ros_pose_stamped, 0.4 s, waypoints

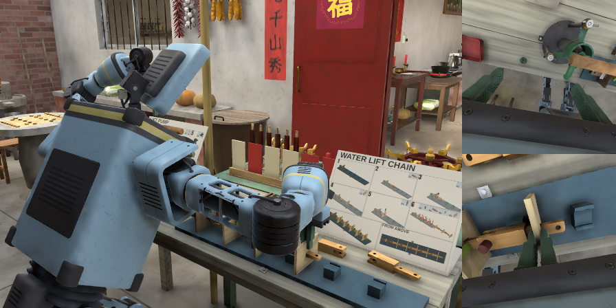R 333 -493 71, 0 0 -100, 0 -100 0, 7. L 389 270 367, 0 0 -100, 0 -100 0, 110. Base. Camera -585 -997 648, 73 62 -29, 64 -76 -2
right_pose: {position: {x: 0.3332, y: -0.4934, z: 0.0715}, orientation: {x: 1.000, y: -0.002, z: 0.000, w: 0.000}}
right_gripper: {position: 0.0068}
left_pose: {position: {x: 0.3890, y: 0.2702, z: 0.3674}, orientation: {x: -1.000, y: 0.000, z: 0.000, w: 0.000}}
left_gripper: {position: 0.1100}
base: {forward: 0.0000, left: 0.0000, turn_left: 0.000}

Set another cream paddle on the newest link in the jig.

right_pose: {position: {x: 0.3332, y: -0.4769, z: 0.0715}, orientation: {x: 1.000, y: -0.002, z: 0.000, w: -0.001}}
right_gripper: {position: 0.0002}
left_pose: {position: {x: 0.3892, y: 0.2702, z: 0.3678}, orientation: {x: -1.000, y: 0.000, z: 0.000, w: 0.000}}
base: {forward: 0.0000, left: 0.0001, turn_left: 0.000}
